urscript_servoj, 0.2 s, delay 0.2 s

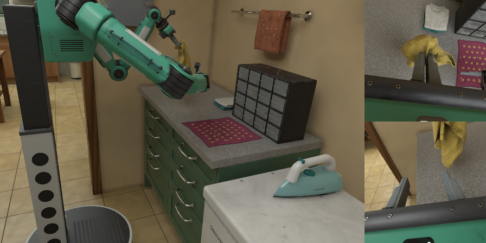R joints 52 31 -78 82 -46 38 -85, 596 29 1099, 0 95 -31, 100 0 -1, 59. L joints 32 7 -12 122 5 -110 15, 622 204 1292, 67 -1 -74, -1 -100 0, 4. Torso joints 904. Base. Camera 4 -1299 1485, 38 85 -38, 92 -39 5
servoj([0.9161, 0.5379, -1.3543, 1.4365, -0.7947, 0.6656, -1.4893]) # right
rq_move(118) # right
servoj([0.5552, 0.1269, -0.2135, 2.1310, 0.0940, -1.9166, 0.2575]) # left
rq_move(246) # left
set_torso([0.904])
set_base([0.000, 0.000, 0.0000])

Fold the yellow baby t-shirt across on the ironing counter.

servoj([0.8735, 0.4456, -1.3097, 1.3388, -0.7243, 0.6783, -1.5971]) # right
rq_move(156) # right
servoj([0.5526, 0.1273, -0.2135, 2.1310, 0.0932, -1.9134, 0.2582]) # left
rq_move(252) # left
set_torso([0.905])
set_base([0.000, 0.000, -0.0002])
